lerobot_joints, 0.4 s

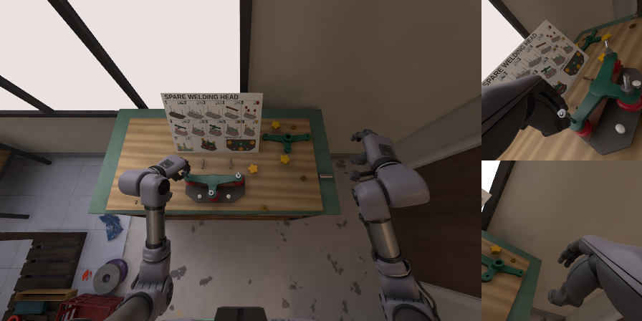R joints -7 34 134 6 -71 34, 469 -381 311, 34 -7 -94, 92 -18 34, 55, tips 15 12 124, 24 82 126, 5 82 125, -11 40 66, -27 38 60. L joints -4 4 123 21 -85 -23, 428 230 161, 2 -1 -100, -87 50 -2, 12, tips 15 -34 124, 22 -60 126, 5 -60 126, -12 -43 56, -28 -40 50. Torso joints 606. Base. Head 0 69. Camera 216 0 854, 36 0 -93, 0 -100 0
{"right_j1.pos": -7.3, "right_j2.pos": 33.9, "right_j3.pos": 133.9, "right_j4.pos": 6.2, "right_j5.pos": -71.2, "right_j6.pos": 34.2, "right_grip.pos": 57, "right_thumb_x.pos": 15.0, "right_thumb_y.pos": 11.7, "right_thumb_z.pos": 124.2, "right_index_x.pos": 23.6, "right_index_y.pos": 81.5, "right_index_z.pos": 125.6, "right_middle_x.pos": 5.0, "right_middle_y.pos": 82.3, "right_middle_z.pos": 125.4, "right_ring_x.pos": -11.2, "right_ring_y.pos": 39.5, "right_ring_z.pos": 66.2, "right_little_x.pos": -27.1, "right_little_y.pos": 37.7, "right_little_z.pos": 59.9, "left_j1.pos": -3.9, "left_j2.pos": 4.2, "left_j3.pos": 123.5, "left_j4.pos": 21.3, "left_j5.pos": -84.8, "left_j6.pos": -23.4, "left_grip.pos": 12, "left_thumb_x.pos": 14.9, "left_thumb_y.pos": -33.6, "left_thumb_z.pos": 124.4, "left_index_x.pos": 21.6, "left_index_y.pos": -60.2, "left_index_z.pos": 125.7, "left_middle_x.pos": 5.0, "left_middle_y.pos": -59.9, "left_middle_z.pos": 125.9, "left_ring_x.pos": -11.7, "left_ring_y.pos": -42.6, "left_ring_z.pos": 55.9, "left_little_x.pos": -27.7, "left_little_y.pos": -40.0, "left_little_z.pos": 50.5, "t1.pos": 606.3, "forward.pos": 0.0, "left.pos": 0.0, "turn_left.pos": 0.0, "pan.pos": 0.1, "tilt.pos": 68.6}

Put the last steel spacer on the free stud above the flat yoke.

{"right_j1.pos": -7.3, "right_j2.pos": 33.9, "right_j3.pos": 133.9, "right_j4.pos": 6.2, "right_j5.pos": -71.2, "right_j6.pos": 34.2, "right_grip.pos": 58, "right_thumb_x.pos": 15.1, "right_thumb_y.pos": 11.6, "right_thumb_z.pos": 124.7, "right_index_x.pos": 23.8, "right_index_y.pos": 81.2, "right_index_z.pos": 125.6, "right_middle_x.pos": 5.0, "right_middle_y.pos": 81.7, "right_middle_z.pos": 125.3, "right_ring_x.pos": -11.4, "right_ring_y.pos": 40.3, "right_ring_z.pos": 65.4, "right_little_x.pos": -27.1, "right_little_y.pos": 37.0, "right_little_z.pos": 59.4, "left_j1.pos": -4.3, "left_j2.pos": 4.1, "left_j3.pos": 122.4, "left_j4.pos": 21.2, "left_j5.pos": -83.4, "left_j6.pos": -24.0, "left_grip.pos": 0, "left_thumb_x.pos": 15.9, "left_thumb_y.pos": -44.7, "left_thumb_z.pos": 121.3, "left_index_x.pos": 21.6, "left_index_y.pos": -54.7, "left_index_z.pos": 124.1, "left_middle_x.pos": 5.0, "left_middle_y.pos": -53.5, "left_middle_z.pos": 123.4, "left_ring_x.pos": -11.6, "left_ring_y.pos": -42.1, "left_ring_z.pos": 56.1, "left_little_x.pos": -27.7, "left_little_y.pos": -40.0, "left_little_z.pos": 50.4, "t1.pos": 606.3, "forward.pos": -0.1, "left.pos": -0.2, "turn_left.pos": 0.0, "pan.pos": 0.1, "tilt.pos": 68.6}
